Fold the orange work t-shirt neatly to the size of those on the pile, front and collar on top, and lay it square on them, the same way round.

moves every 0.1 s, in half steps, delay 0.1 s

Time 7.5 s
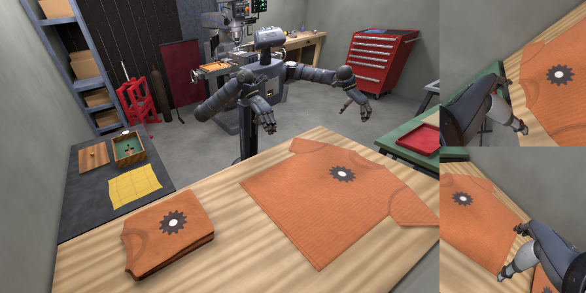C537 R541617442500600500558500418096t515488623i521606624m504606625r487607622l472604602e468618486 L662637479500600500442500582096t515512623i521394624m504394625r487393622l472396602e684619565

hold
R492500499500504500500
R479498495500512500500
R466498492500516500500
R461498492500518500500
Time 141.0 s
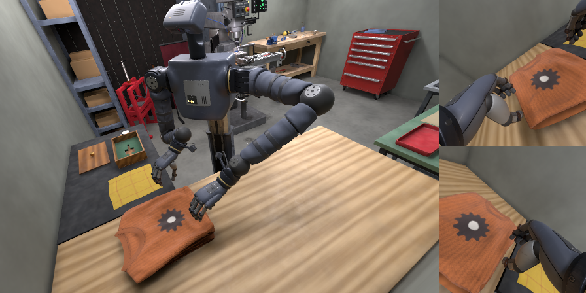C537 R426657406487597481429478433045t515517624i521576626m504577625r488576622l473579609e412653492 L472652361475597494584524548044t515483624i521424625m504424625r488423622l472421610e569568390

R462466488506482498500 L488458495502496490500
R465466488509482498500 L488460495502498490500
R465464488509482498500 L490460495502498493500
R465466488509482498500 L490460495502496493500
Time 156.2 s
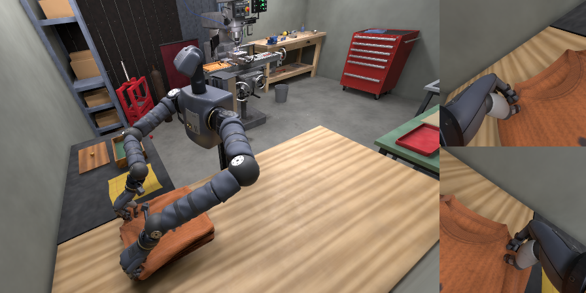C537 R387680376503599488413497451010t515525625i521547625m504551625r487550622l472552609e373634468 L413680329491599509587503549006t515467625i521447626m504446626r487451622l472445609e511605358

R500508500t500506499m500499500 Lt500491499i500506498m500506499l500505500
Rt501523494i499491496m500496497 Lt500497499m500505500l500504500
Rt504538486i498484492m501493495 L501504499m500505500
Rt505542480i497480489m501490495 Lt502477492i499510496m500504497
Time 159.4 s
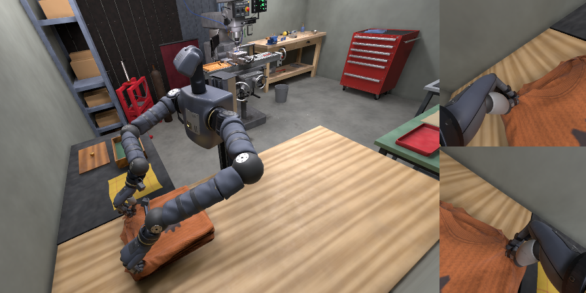C537 R389675377503599488413497451000t516534624i521547625m505546624r487547622l473549609e372629467 L416674330492599509587502550000t518454623i522445627m503453625r488453621l472451609e514603359

R510484505 L508482506
R508482506 L508484506
R508482506 L510484505
R508482506 L510482505
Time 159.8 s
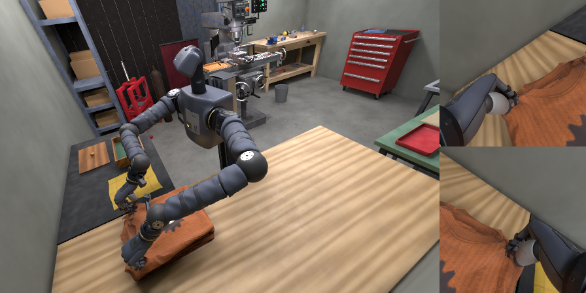C537 R391671378503599488413497451000t516534624i521547625m505546624r487547622l473549609e371627467 L418671331492599509587502550000t518454623i522445627m503453625r488453621l472451609e517602359

R510484505 L508482506
R510484505 L508482506
R511482506e499488499 L510482505
R508484506e497478497 L510484505
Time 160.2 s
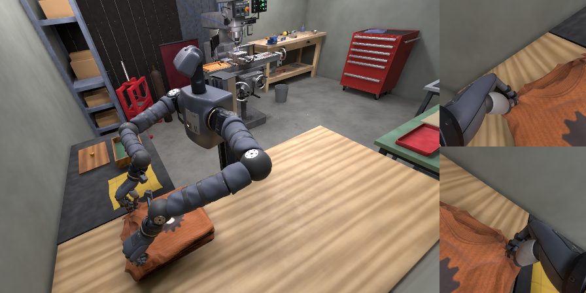C537 R393667379503599488413497451000t516534624i521547625m505546624r487547622l473549609e371624467 L420666332492599509587502550000t518454623i522445627m503453625r488453621l472451609e520602360

R505490503 L505490503
hold
hold
hold
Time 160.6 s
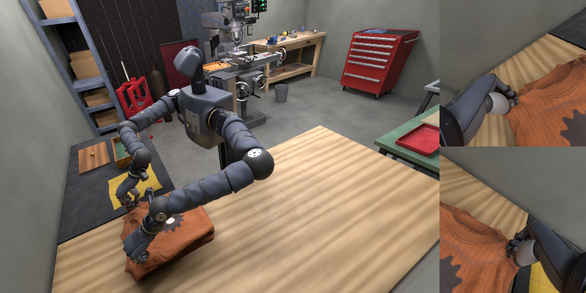C537 R394666380503599488413497451000t516534624i521547625m505546624r487547622l473549609e371622466 L421665333492599509587502550000t518454623i522445627m503453625r488453621l472451609e521602360

hold
hold
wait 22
R507492505e502490496 L505492503500502500500
R515484508500502500500e500480497 L511484506
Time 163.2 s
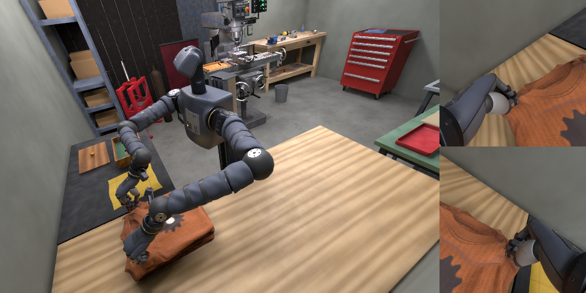C537 R394666380503599488413497451000t516534624i521547625m505546624r487547622l473549609e371622466 L421665333492599509587502550000t518454623i522445627m503453625r488453621l472451609e522601361

R521480508e502476496 L514482506499504501500
R519482507500502500500e503478495 L515482505
R518482508500504500500e505482493 L515482505500502500500
R518482508e506482492 L514482506500504500500
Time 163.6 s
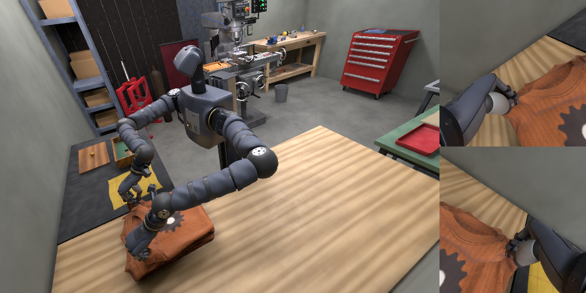C537 R398662381503599488412497452000t516534624i521547625m505546624r487547622l473549609e372617465 L424661334492599509588503548000t518454623i522445627m503453625r488453621l472451609e526601362

R517480507499502501500e506478492 L514482506
R518482508e505476493 L514482506501502501500
R518480508500502500500e506478495 L514482506e512494505
R518482508500504500500e508478491 L514482506500504500500
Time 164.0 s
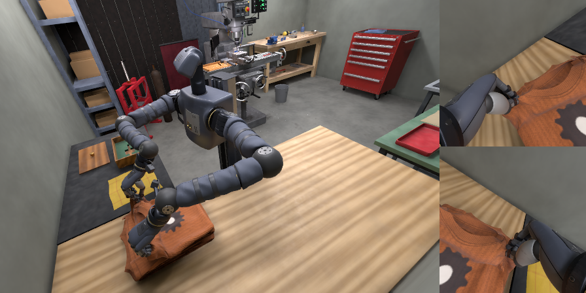C537 R402658383502599487411496454000t516534624i521547625m505546624r487547622l473549609e372613464 L426658335491599509589504546000t518454623i522445627m503453625r488453621l472451609e529603363

R518482508 L514482506
R518484508500502500500 L514484506500502500500
R518482508500502500500e509482495 L514482504499502501500
R518482508501502501500e510474494 L514482504499504501500e517508507
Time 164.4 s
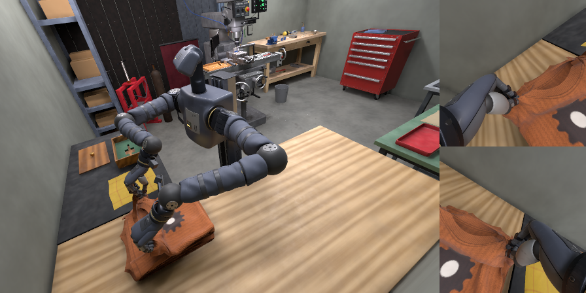C537 R406654385502599487410496456000t516534624i521547625m505546624r487547622l473549609e374608462 L430653336491599509590504544000t518454623i522445627m503453625r488453621l472451609e533602364

R519480507501502501500e509470495 L514482506
R519480507500502500500e509472495 L512482508500502500500
L508492506500502500500
R501496501
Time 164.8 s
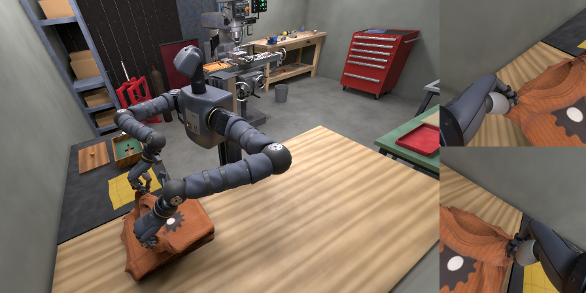C537 R410650386501599487410495457000t516534624i521547625m505546624r487547622l473549609e376604461 L432650338491599509590505542000t518453623i522445627m503453625r488453621l472451609e536602365

L499498499
hold
hold
hold
